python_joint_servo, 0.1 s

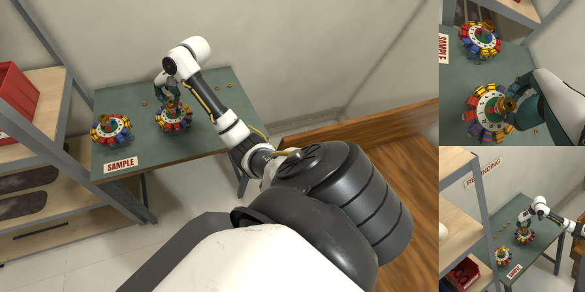R joints 28 23 101 37 -92 -15, 539 -306 953, -1 0 -100, 91 41 -1, 22, tips 15 28 124, 24 65 125, 6 64 125, -10 43 56, -22 41 51. Torso joints 367. Base. Head -45 55. Camera 54 -55 1456, 38 -40 -83, -71 -71 2
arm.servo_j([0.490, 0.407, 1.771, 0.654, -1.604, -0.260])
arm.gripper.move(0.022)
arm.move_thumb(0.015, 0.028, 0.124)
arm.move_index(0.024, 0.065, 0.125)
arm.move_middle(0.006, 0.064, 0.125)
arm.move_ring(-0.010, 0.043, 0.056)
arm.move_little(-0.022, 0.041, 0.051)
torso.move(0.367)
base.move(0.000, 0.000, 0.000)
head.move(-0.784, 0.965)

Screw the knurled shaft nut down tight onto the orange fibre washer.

arm.servo_j([0.456, 0.258, 1.827, 0.239, -1.607, 0.080])
arm.gripper.move(0.007)
arm.move_thumb(0.016, 0.042, 0.121)
arm.move_index(0.023, 0.057, 0.123)
arm.move_middle(0.006, 0.054, 0.121)
arm.move_little(-0.021, 0.041, 0.051)
